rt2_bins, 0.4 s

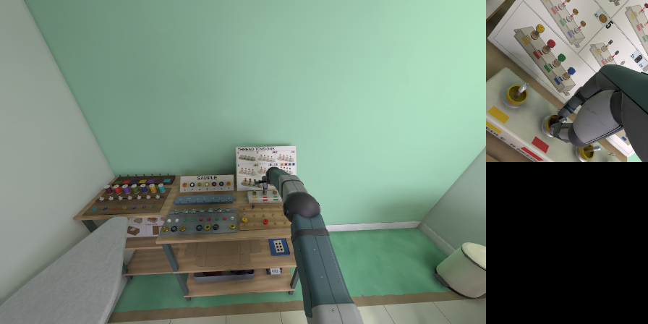R 820 106 75, 0 0 -100, 99 11 0, 4, tips 16 33 125, 16 58 126, 7 45 63. Camera 30 180 764, 85 7 -52, 8 -100 0

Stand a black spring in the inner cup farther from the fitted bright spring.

0 127 128 136 128 128 128 200 128 117 128 127 139 128 128 126 133
